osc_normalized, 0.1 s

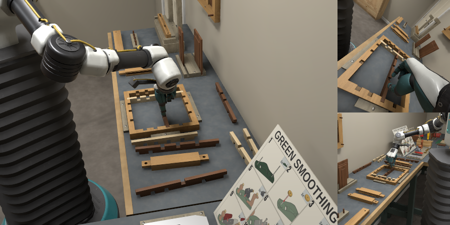R 330 -449 61, 3 0 -100, 51 86 2, 10, tips 15 29 124, 15 65 125, 7 43 74, -10 40 66, -21 39 60. Base. Camera -342 -1369 797, 50 67 -55, 77 -63 -5

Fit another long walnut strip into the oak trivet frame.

[-0.072, -0.152, -0.002, 0.001, 0.007, -0.012, 0.79, 0.000, 0.000, 0.000, 0.000, 0.000, 0.000, 0.000, 0.000, 0.000, 0.000, 0.000, 0.000, 0.000, 0.000, 0.000, 0.000, 0.000, 0.000]
